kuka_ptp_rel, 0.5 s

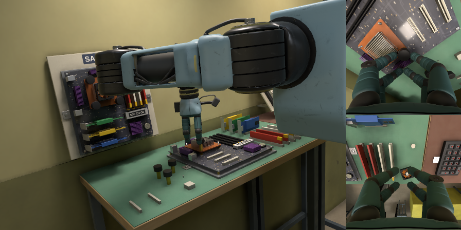R joints 100 82 -96 123 -87 92 -49, 385 -326 126, 0 0 -100, 0 -100 0, 16, tips 19 -16 131, 19 16 131, -19 16 131, -19 -17 131. L joints 89 31 -94 101 -91 85 -152, 452 77 74, 0 0 -100, -75 66 0, 24, tips 18 21 130, 19 -20 131, -19 -8 127, -19 8 127. Torso joints 687. Base. Camera -227 592 350, 82 -54 -22, -57 -82 -11

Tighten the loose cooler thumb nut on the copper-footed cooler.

R: PTP_REL {A1 -0.09, A2 0.00, A3 -0.08, A4 -0.01, A5 -0.10, A6 -0.13, A7 -0.01}
L: PTP_REL {A1 -0.70, A2 1.50, A3 0.42, A4 5.05, A5 -1.09, A6 0.29, A7 68.11}
L: GRIP(29.0)
L: SET_index({index_x 0.0, index_y -2.0, index_z 0.1})
L: SET_middle({middle_x 0.0, middle_y -11.1, middle_z 3.5})
L: SET_ring({ring_x 0.0, ring_y 11.5, ring_z 3.5})
SET_torso({t1 0.9})
